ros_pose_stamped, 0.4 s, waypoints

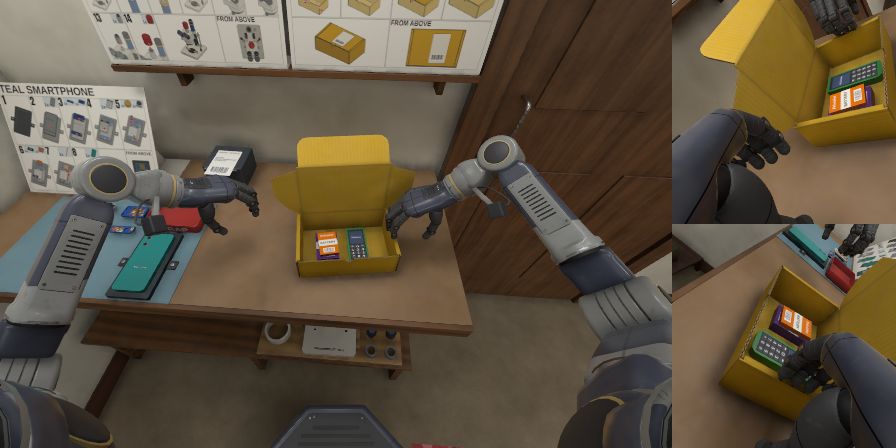R 502 -173 81, -5 9 -100, 1 100 8, 60, tips 15 9 124, 21 84 125, 4 84 123, -13 85 122, -28 87 109. L 497 212 136, 12 -17 -98, -56 80 -21, 60, tips 15 -9 124, 21 -84 125, 4 -84 125, -12 -85 122, -27 -87 110. Base. Head 0 50. Camera 105 2 587, 64 0 -76, 0 -100 0
right_pose: {position: {x: 0.5022, y: -0.1728, z: 0.0814}, orientation: {x: -0.006, y: -0.999, z: -0.043, w: 0.023}}
right_gripper: {position: 0.0603}
right_thumb: {thumb_x: 0.0149, thumb_y: 0.0090, thumb_z: 0.1244}
right_index: {index_x: 0.0210, index_y: 0.0842, index_z: 0.1255}
right_middle: {middle_x: 0.0043, middle_y: 0.0843, middle_z: 0.1229}
right_ring: {ring_x: -0.0126, ring_y: 0.0854, ring_z: 0.1218}
right_little: {little_x: -0.0276, little_y: 0.0869, little_z: 0.1092}
left_pose: {position: {x: 0.4968, y: 0.2120, z: 0.1364}, orientation: {x: -0.298, y: 0.949, z: -0.101, w: 0.032}}
left_gripper: {position: 0.0599}
left_thumb: {thumb_x: 0.0152, thumb_y: -0.0094, thumb_z: 0.1244}
left_index: {index_x: 0.0214, index_y: -0.0845, index_z: 0.1252}
left_middle: {middle_x: 0.0037, middle_y: -0.0841, middle_z: 0.1250}
left_ring: {ring_x: -0.0124, ring_y: -0.0849, ring_z: 0.1217}
left_little: {little_x: -0.0275, little_y: -0.0870, little_z: 0.1095}
base: {forward: 0.0000, left: 0.0000, turn_left: 0.000}
head: {pan: -0.001, tilt: 0.871}

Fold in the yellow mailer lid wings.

right_pose: {position: {x: 0.5025, y: -0.1763, z: 0.0678}, orientation: {x: -0.012, y: -0.999, z: -0.023, w: 0.034}}
right_gripper: {position: 0.0596}
right_thumb: {thumb_x: 0.0150, thumb_y: 0.0099, thumb_z: 0.1244}
right_index: {index_x: 0.0209, index_y: 0.0837, index_z: 0.1255}
right_middle: {middle_x: 0.0033, middle_y: 0.0849, middle_z: 0.1277}
right_ring: {ring_x: -0.0127, ring_y: 0.0845, ring_z: 0.1219}
left_pose: {position: {x: 0.5718, y: 0.1963, z: 0.1364}, orientation: {x: -0.297, y: 0.949, z: -0.099, w: 0.034}}
left_gripper: {position: 0.0603}
left_thumb: {thumb_x: 0.0153, thumb_y: -0.0097, thumb_z: 0.1244}
left_index: {index_x: 0.0214, index_y: -0.0847, index_z: 0.1252}
left_middle: {middle_x: 0.0038, middle_y: -0.0842, middle_z: 0.1252}
left_ring: {ring_x: -0.0123, ring_y: -0.0851, ring_z: 0.1217}
left_little: {little_x: -0.0274, little_y: -0.0869, little_z: 0.1095}
base: {forward: 0.0001, left: -0.0001, turn_left: 0.000}
